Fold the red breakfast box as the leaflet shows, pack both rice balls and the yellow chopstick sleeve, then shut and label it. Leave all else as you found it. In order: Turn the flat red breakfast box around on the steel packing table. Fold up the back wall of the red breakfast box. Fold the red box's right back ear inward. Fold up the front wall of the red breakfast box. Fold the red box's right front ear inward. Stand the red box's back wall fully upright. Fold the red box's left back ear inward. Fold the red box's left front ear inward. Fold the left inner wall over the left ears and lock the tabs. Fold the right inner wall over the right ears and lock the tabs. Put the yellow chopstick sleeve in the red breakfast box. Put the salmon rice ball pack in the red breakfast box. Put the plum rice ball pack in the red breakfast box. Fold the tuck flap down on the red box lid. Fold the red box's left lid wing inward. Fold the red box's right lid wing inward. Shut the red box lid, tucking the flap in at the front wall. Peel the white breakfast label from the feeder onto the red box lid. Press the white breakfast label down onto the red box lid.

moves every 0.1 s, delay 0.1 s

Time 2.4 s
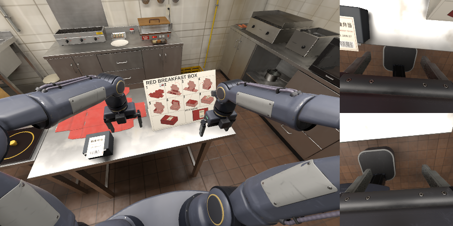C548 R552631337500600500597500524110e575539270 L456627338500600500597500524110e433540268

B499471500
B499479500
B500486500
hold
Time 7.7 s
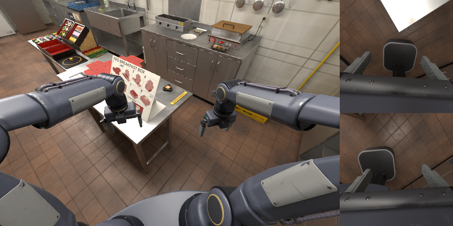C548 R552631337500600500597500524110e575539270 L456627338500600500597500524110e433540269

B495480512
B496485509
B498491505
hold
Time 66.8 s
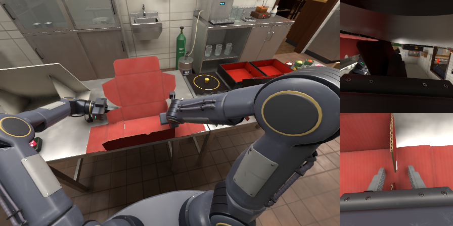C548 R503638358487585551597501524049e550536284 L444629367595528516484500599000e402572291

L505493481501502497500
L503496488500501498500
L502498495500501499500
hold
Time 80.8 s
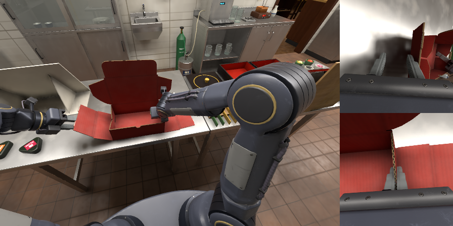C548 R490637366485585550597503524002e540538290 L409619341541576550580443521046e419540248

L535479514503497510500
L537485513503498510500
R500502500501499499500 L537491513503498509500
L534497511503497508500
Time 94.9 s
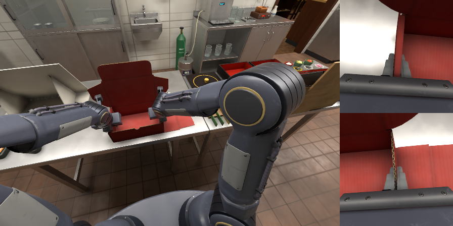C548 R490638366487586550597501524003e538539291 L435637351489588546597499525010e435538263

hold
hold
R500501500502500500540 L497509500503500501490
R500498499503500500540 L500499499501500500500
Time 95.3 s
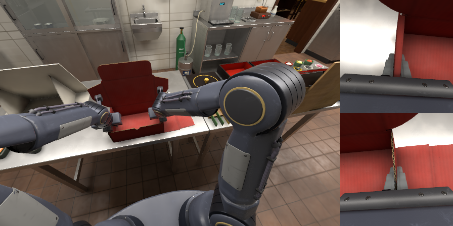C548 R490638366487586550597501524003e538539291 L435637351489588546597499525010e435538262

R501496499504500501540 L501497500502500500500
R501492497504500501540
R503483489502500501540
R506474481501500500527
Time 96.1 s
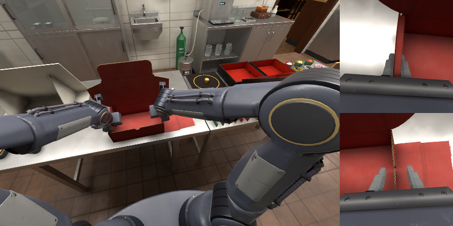C548 R495622357487585551597500524045e555535280 L435636350489588546597499525009e435538260

R514474497491499498500 L479500498502500493500
R508490500495499501500 L478500498502500493500
R515502509495500509500 L479500498502500493500
R528505519491500518500 L479500498502500493500
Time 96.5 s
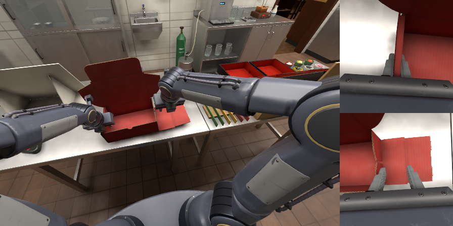C548 R500613356487590541597503525045e561536279 L427636349497588548596490524009e427539258

R536506525489499523500 L481499498502500493500
R537506525489499525500 L480499498503500493500
R532511522489498525500 L479499499503500493500
R526519519490498524500 L480500498502500494500
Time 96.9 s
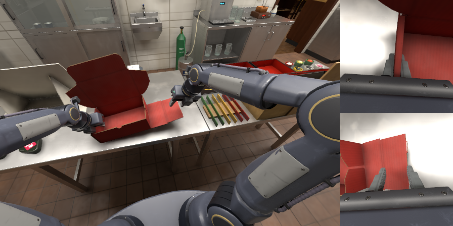C548 R514616366458587527590536523045e566538283 L418636349506586550595480524009e420541255

R512530512492498520500 L488500499501500496500
R498537503494498515500
R482527495497499508500
R472512492499500504500 L501500498500500501500
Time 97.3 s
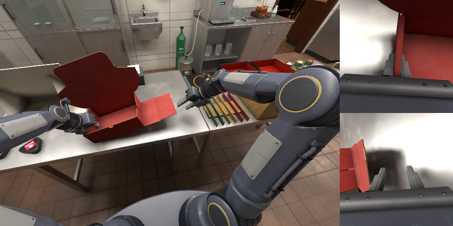C548 R517628370437576516577560519045e565542296 L414636349510585551594475524009e418542254

R467491493501501501500 L501502498498500506500
R469479496503502500500 L502504499497500512500
R469472498506503498500 L503505500496500516500
R468471498507504496500 L503505500498500516500
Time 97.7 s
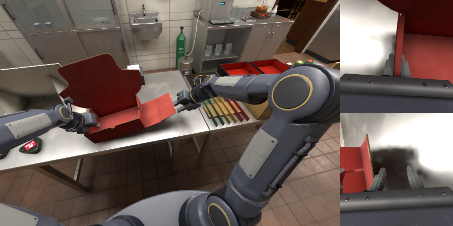C548 R505625368436575519577561519045e563540292 L414637348501588547596486524009e423540257

R466472497507504494500 L502505500500500511500
R465474497507504493500
R463480496507503492500
R461486495507503492500
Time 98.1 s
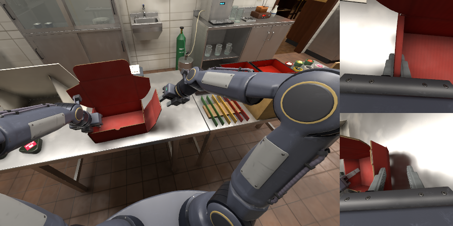C548 R490614367444577530583552521045e558538287 L415637349490589545597498525009e426539259

R462492495507503494500
R464497494507503495500 L501505500502501501500
R469505494506502496500e471498496
R474513494504501497500
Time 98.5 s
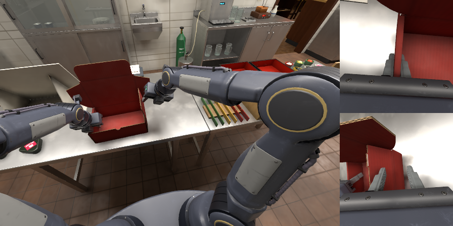C548 R475611365453579539588542522045e548536285 L415637349489589544597499525009e427539259

R479521495502501497500
R484527496502501495500
R490532497503500487500
R496534498505500479500
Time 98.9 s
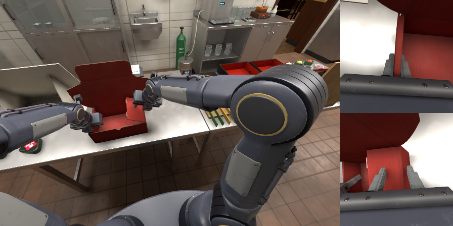C548 R467620363458580543591535523045e535537285 L415637349488589544597500526009e427539259

R499534499506500475500
R501531499505500476500
R502522499504500483500
hold
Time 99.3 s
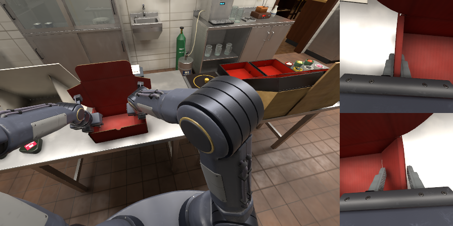C548 R466633363485586549597503525046e515542281 L415637349489589544597500525009e427539259

hold
hold
R505501501500500500460
R508502502500500500460
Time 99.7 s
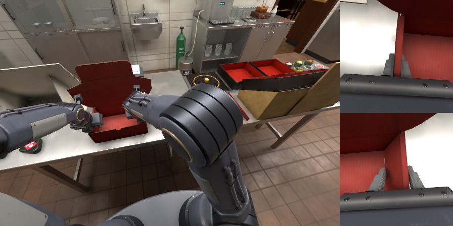C548 R467634363487586550597500525046e515542280 L415637349489589545597500524009e427539259

R510503502500501500460
R509502502
R507503501500500499466
R506506501
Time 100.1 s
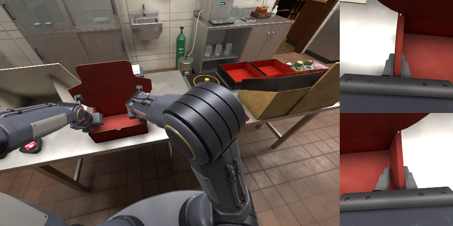C548 R470635364486585550597502524018e517542281 L415637349489589545597500525009e427539259

R500509499
R500511499
hold
hold
hold
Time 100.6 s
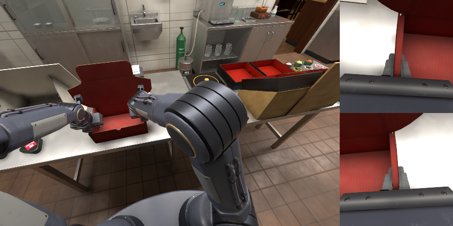C548 R470635365487585550597500525008e516542282 L415637349489589545597500525009e427539260

hold
R500513499
R501516499
R501518499
R502521499
R502523499
R502524499
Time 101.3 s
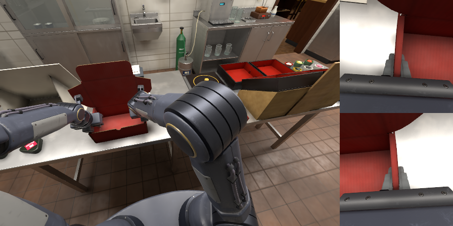C548 R470635365487585551597500525009e516542282 L415637350489589545597500525009e427540260

R503524499
hold
hold
hold
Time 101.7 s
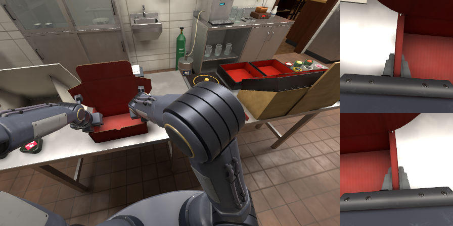C548 R470636365487585551597500525009e515542282 L415637350489589545597500525009e427540260

R502517499498500499531 L500502500503500500540
R501511498 L500500501504500501540
R501506498 L500497502506500501540
R500499496 L500493501507500502540
R502486489 L501482494506500502539
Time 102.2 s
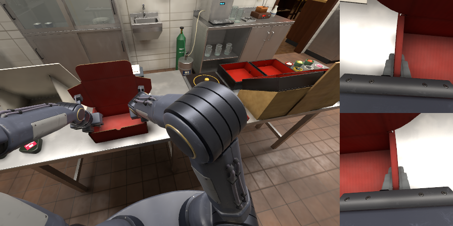C548 R471636364487585550597500525017e516542281 L415636349489588546597500525020e427539258

R504470481 L503471484
R511459478497500500500 L501461478500500500500
R516456482493501499500 L496461478496500499500
R524457493485506502500 L483463481491500498500
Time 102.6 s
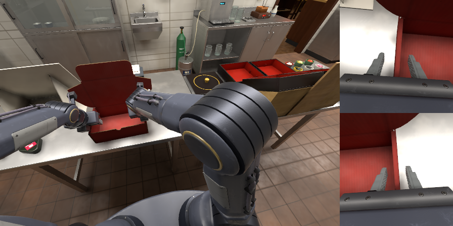C548 R474624358488587548597500524040e528537275 L415624343488587548597500525052e425538244

R528460501478511506500 L468469482488500497500
R530468510474516511500 L454482485489500497500
R527475513473520514500 L445495487491501498500
R526479515472522516500 L440503488492501499500
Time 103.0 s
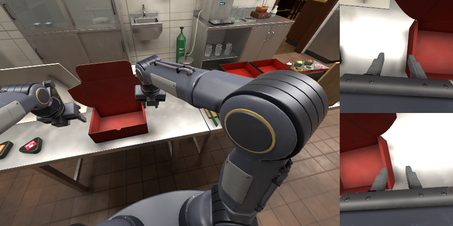C548 R484609359484596522599515506040e537537284 L401614336491593535597500525052e423538243

R525478515472523517500 L439504487493500499500
R525478515473522516500 L440504487493500498500
R525477515473522516500 L440504487492500498500
R525476517472523516500 L438505488491500499500
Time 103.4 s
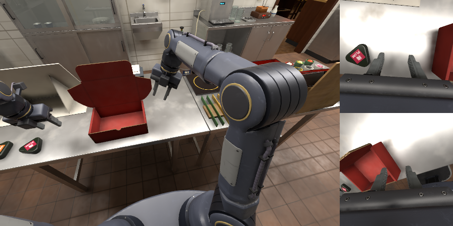C548 R494599365464593492589531465040e540541297 L376616331494597525597500524052e420541254

R523477517473522516500 L441505489491501499500
R524475517472522516500 L439505487490501498500
R524475517473522516500 L441505488490500498500
R523476518474521515500 L444505489490500498500
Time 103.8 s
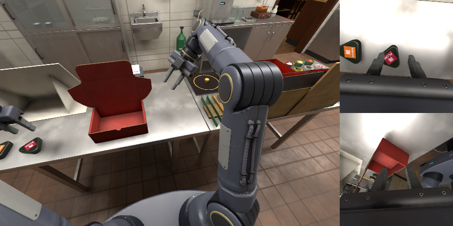C548 R504589372440575474565527429040e545548311 L351618326498599512597500523052e409551270

R520479516477519514500 L449503490491500499500
R520478517476519514500 L461503492493500499500
R522476519475521515500e530517517 L481501496
R520479517479517512500e528514512
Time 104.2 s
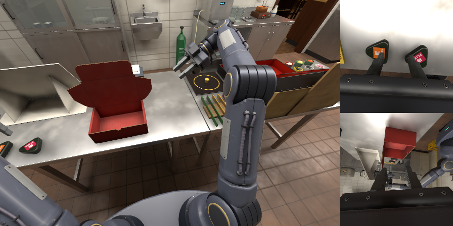C548 R512580380420552471538509408040e554555319 L333620322501600500597499523052e398565279

R513488508488510507500e516507506 L502497500500500501500
hold
hold
hold
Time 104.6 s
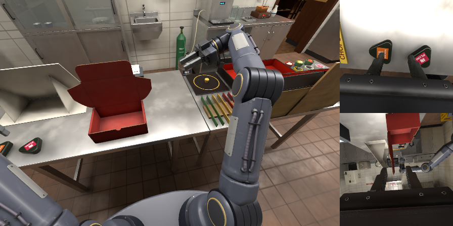C548 R516576383412541475526497404040e558556320 L332619322500600500597500523052e398565279

hold
hold
L501499498
hold
hold
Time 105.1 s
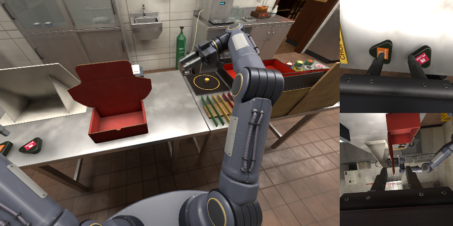C548 R516576383412541475526497404040e558556320 L332619322500600500597500523052e398565279

hold
B500504500
B500514499
B500530498
B500544498
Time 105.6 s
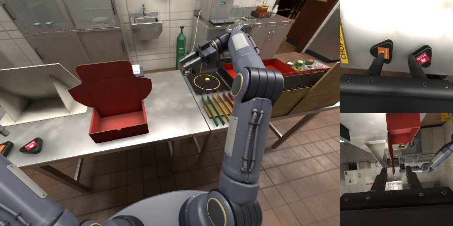C548 R516576383412540475526497404040e555556319 L332619322500600500597500523052e395565278

L497501498 B500555498
B500560497
B500562496
B500557497
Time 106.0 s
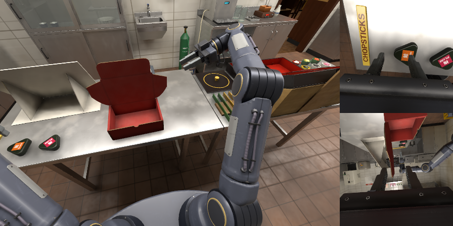C548 R516576383412541475526497404040e555556319 L332619322500600500597500523052e395565278

B500548498
B500535498
B500521499
hold
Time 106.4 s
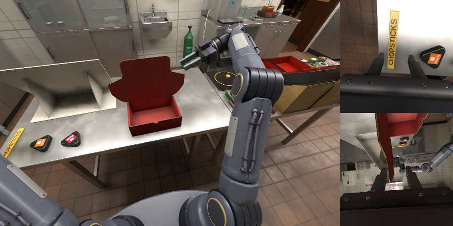C548 R516576383412541475526497404040e558556320 L333620322500600500597500523052e398565279

hold
hold
hold
hold
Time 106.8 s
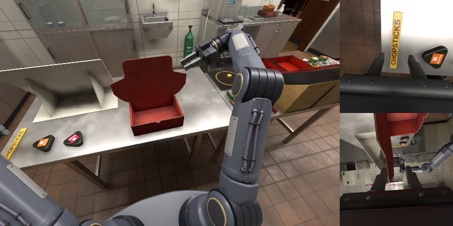C548 R516576383412541475526497404040e558556320 L332619322500600500597500523052e397565278

R501500499 L500510500500500500490
L499521501500501500500
L498528502
L498527501
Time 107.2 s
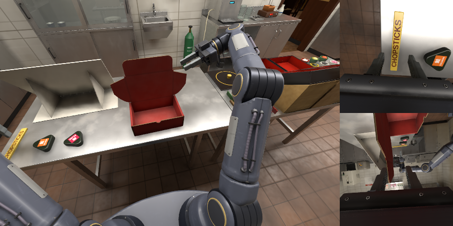C548 R516576383412541475526497404040e558556320 L332625323500600500598500522048e397566279

L499527500
L500527499
R501499499 L501523499
L501517499
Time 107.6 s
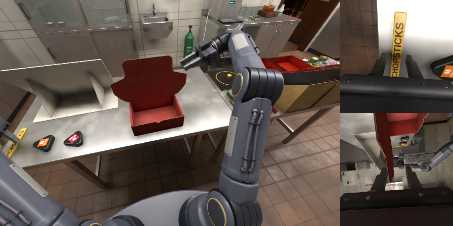C548 R516576383412541475526497404040e558556320 L331637323500600500598500522042e396568280

L500508499
hold
hold
L501499499500500500497
hold
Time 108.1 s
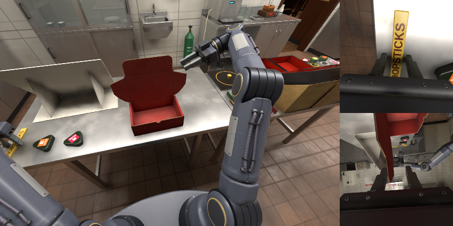C548 R516576383412541475526497404040e558556320 L331640323500600500598500522042e396568280

hold
L501499499500500500497
hold
L501499499500500500497
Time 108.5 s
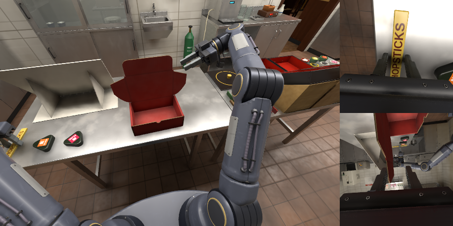C548 R516576383412541475526497404040e558556320 L331640323500600500598500522036e396568280

hold
L500499499500500500497
hold
L501499499500500500497
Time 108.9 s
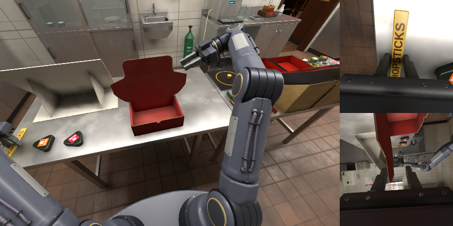C548 R516576383412541475526497404040e558556320 L331640323500600500598500522030e396568280

hold
L501499500500500500497
hold
L500499499500500500497
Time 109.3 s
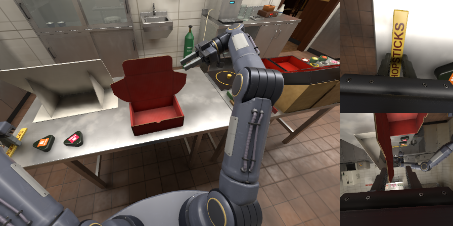C548 R516576383412541475526497404040e558556320 L331640323500600500598500522024e396568281

hold
L501499499
hold
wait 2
R502507484510491495530e502493492 L501483499
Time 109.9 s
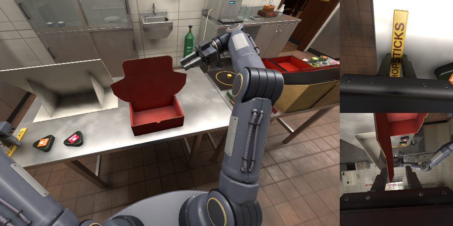C548 R516576383412541475526497404040e558556320 L331640323500600500598500522023e396568281

R504516470519483489500e500484481 L505469500500501500500
R505519461525478486500 L523465503501505501500
R506520463525478485500 L543475507500509500500
R506520463525477485500 L559482511500512500500
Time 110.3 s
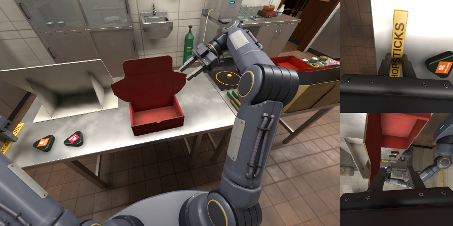C548 R518584370429563469552518417063e558548310 L340629325500600500599500516023e402560278

R506519465524477485500 L562487511500512500500
R506519466524477486500 L563489511500512500500
R506518467524478486500 L564489512500513500500
R506518467525478485500 L566490512500513499500
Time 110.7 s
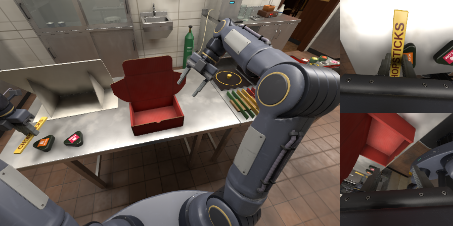C548 R520592357452584476579529446070e561540293 L365624330499600500600501498023e414548271

R506517468525478485500 L565489511500513499500
R506517469524478485500 L563490511500513499500
R506517469524478486500 L564489512500513500500
R505516469524478486500 L564490511500513500500
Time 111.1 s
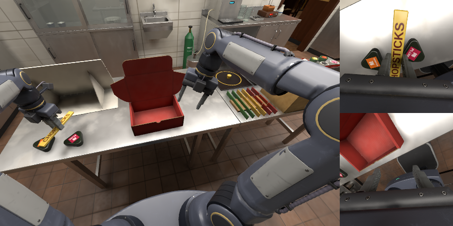C548 R522599344475597497596524484070e571538276 L391620335500600500598500480023e422543265

R504515469524478486500 L565489511500513500500
R504515469524478485500 L564490511500513499500e517495501
R504513472523479486500 L565490512500514499500
R503508482515487491500 L564492511500516500500
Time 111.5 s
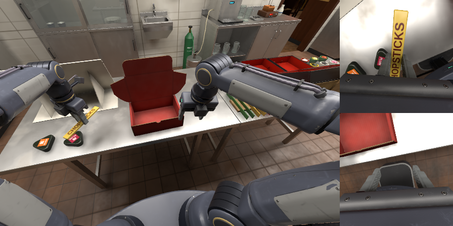C548 R523605332491596525598504520070e585542263 L417616340500600500592500461023e428541265

L564493511500517500500
L563494511500518500500
L564494510500520499500
L566496509500523499500
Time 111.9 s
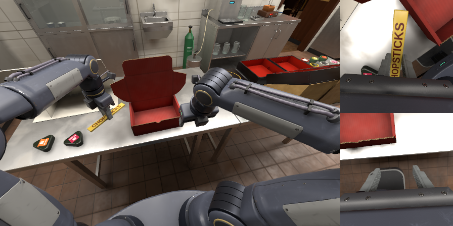C548 R523606331493595530597500524070e587543262 L444614345500600500579500438023e435540269

L563498509500524500500
L564499509500526500500
L564500509500527499500
L565501508500528499500
